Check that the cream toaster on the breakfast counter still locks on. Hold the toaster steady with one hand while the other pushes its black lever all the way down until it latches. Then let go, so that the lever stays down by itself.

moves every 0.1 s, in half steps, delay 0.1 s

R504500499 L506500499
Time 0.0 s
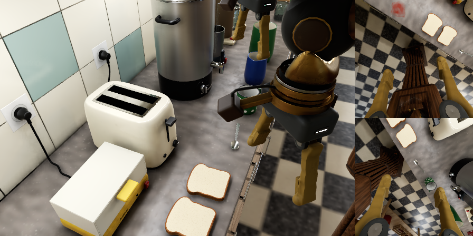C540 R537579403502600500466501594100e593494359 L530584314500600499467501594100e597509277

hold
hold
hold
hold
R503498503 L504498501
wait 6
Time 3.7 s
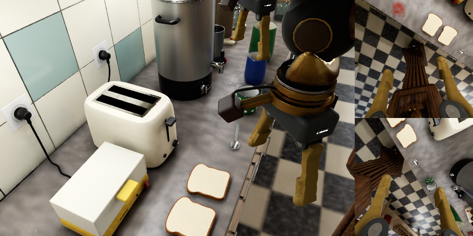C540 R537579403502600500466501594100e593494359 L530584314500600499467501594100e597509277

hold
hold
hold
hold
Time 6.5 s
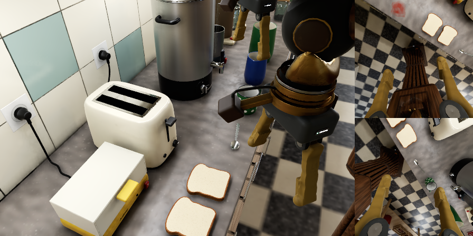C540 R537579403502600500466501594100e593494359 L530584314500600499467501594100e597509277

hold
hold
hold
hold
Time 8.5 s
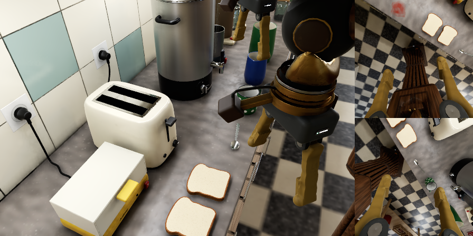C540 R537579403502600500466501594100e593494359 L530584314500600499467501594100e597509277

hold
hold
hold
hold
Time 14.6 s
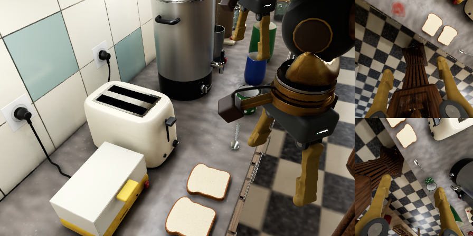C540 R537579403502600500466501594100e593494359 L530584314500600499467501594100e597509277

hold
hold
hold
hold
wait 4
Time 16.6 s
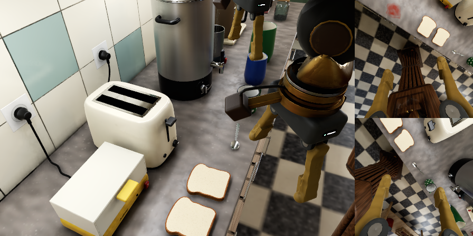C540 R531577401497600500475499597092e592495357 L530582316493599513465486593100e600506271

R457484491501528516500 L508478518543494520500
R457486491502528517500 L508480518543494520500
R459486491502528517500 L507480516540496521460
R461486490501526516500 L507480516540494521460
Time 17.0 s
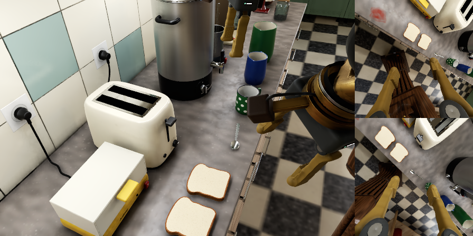C540 R523575399488599502492497600066e590497354 L531579319481591536466459585052e605504259

R463486492501526516500 L507480516543494520460
R465488492501526516500e468516489 L509480516543494520464
R465488492503528515500e470516489 L509480516543496520500
R463488492502528517500e471514494 L507478514542496521500
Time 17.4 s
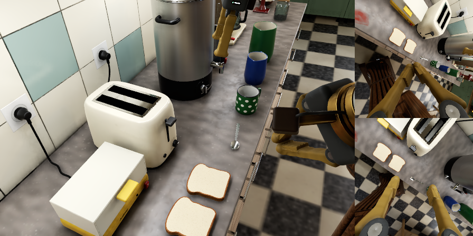C540 R516573397480598506508496600066e590498352 L532576321469576557469436570000e607506246

R463486492502528517500e470512496 L507480514542494521500
R463486492501526516500e469510500 L507478514541494519500
R463486492501526516500e467510499 L509478516541494519500
R461486492501526516500e466514499 L509478516541496519500
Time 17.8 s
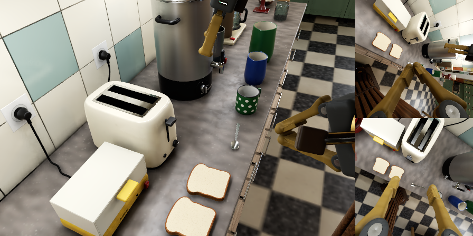C540 R509571396472595511525497597066e590498351 L532572324459556572476417551000e607513234

R459486491501528516500e462516496 L509478514542496521500
R455484490501528515500e456518495 L509476514542494521500
R453482490503526515500e452520494 L509474514542494521500
R451484489501520513500e446524492 L509476516537496518500
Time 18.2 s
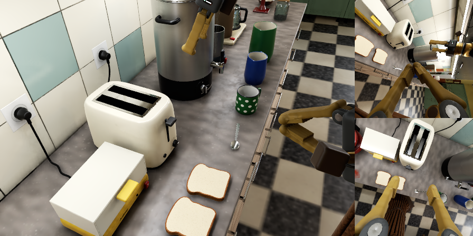C540 R500569394466592517541499591066e589499351 L533569326451531581486405528000e604525223

R453486490502516511500e443524498 L509478514533496515500
R461488490e442520504 L510480512526498512500
R471488492e447516509 L510482510520498511500
R484492497
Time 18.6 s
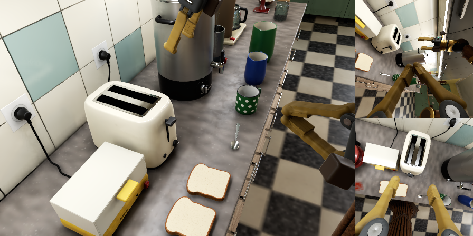C540 R493567392463591520547500588066e585500352 L534566327447513584493401511000e600537218

hold
L505494505
hold
hold
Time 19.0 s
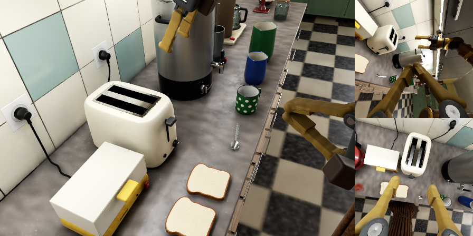C540 R491567392463591520547500588066e584500352 L534565328447511584495401509000e599539218

hold
hold
L507496506
R507496504 L509494506
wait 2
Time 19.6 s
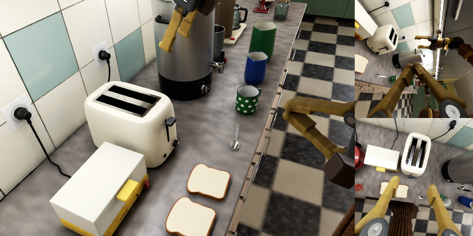C540 R492566392463591520547500588066e585500352 L534565328447511584494401509000e599538218

hold
hold
hold
hold
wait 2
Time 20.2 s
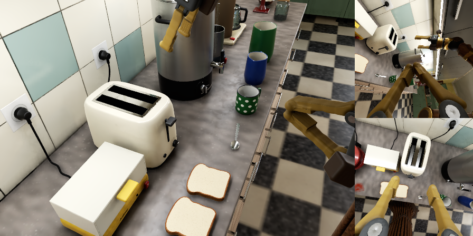C540 R492566392463591520547500588066e585500352 L535565328447511584495401509000e599538218

hold
hold
hold
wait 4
R504500501 L505500505
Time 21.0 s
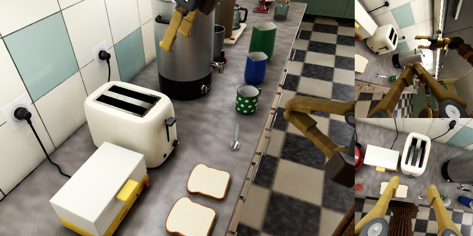C540 R492566392463591520547500588066e585500352 L535565328447511584495401509000e599538218

R504508501e464528498 L505508505e489542496
R504522501e464542498 L505522503e489554496
R504536501e464556498 L505534503e489568496
R504546501e464564498 L505544503e489578496
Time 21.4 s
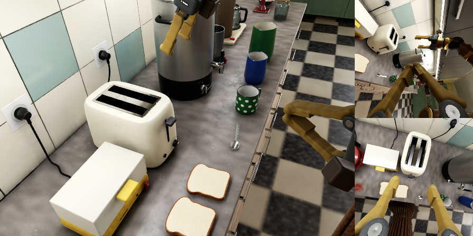C540 R492571392463591520547500588066e585503352 L535570328447511584495401509000e599541218

R504556501e462568498 L505554503e487588495
R503560503e462570498 L503560503e485590495
R503558503e462568498 L503556503e487586495
R503552503e464566498 L503552503e489582496
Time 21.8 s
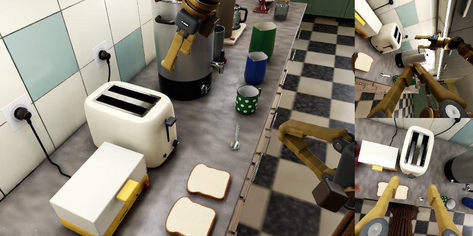C540 R492581392463591520547500588066e584512352 L534580328447511584495401509000e599552218

R504550501e466566499 L505548503e489580496
R504546501e466566499 L505546503e489578496
R504548501e466566497 L505548503e489580496
R504546501e466566497 L505546503e489578496
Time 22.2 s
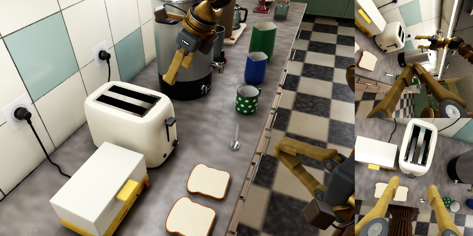C540 R492590392463591520547500588066e584521352 L535589328447511584495401509000e599560218

R504546501e466566497 L505544503e491578496
R504546501e466566499 L503546503e491578496
R504548501e466568499 L503548503e489578496
R504550501e466568499 L503550503e488580497
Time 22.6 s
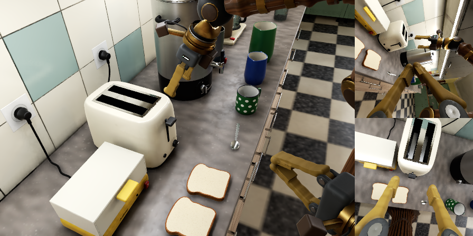C540 R492598392463591520547500588066e584530352 L535596328447511584495401509000e599569218

R503550503e466568497 L505548505e489580496
R503548503e466568497 L505546505e489578496
R503550503e466566497 L505548503e491578496
R502546500e467566499 L503546503e491576496
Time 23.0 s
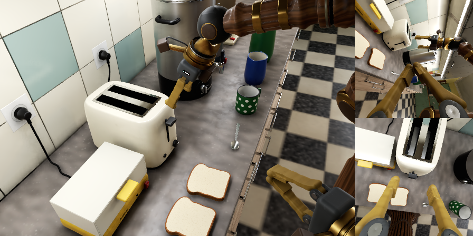C540 R492608392463591520547500588066e584539352 L535607328447511584495401509000e599578218

R502548500e467566499 L503548503e491578496
R504548501e468566497 L503546503e491578496
R504546501e468566497 L505544503e491576496
R504538501e470564498 L503536503e495568497
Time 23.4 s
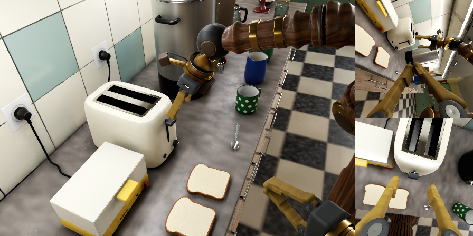C540 R492615392463591520547500588066e584547352 L535614328447511584495401509000e599587218

R504526501e472554498 L503526503e495558497
Re470538498 Le493544496
hold
hold
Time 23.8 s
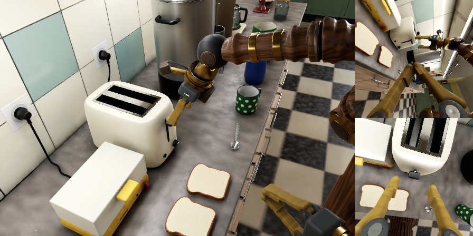C540 R492619392463591520547500588066e584553352 L535617328447511584495401509000e599591218

hold
hold
hold
hold
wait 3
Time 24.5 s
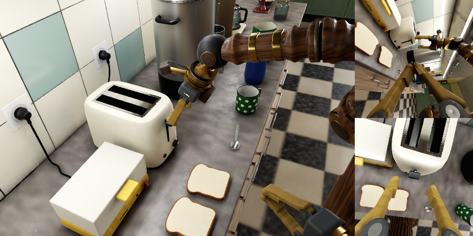C540 R492619392463591520547500588066e584553352 L535618328447511584495401509000e599591218

hold
hold
hold
hold
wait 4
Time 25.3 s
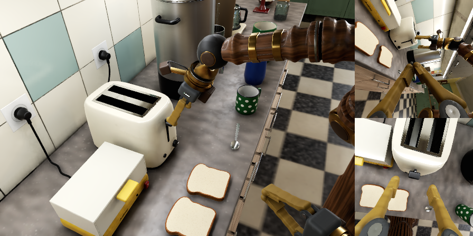C540 R492619392463591520547500588066e584553352 L535618328447511584495401509000e599591218

hold
hold
hold
hold
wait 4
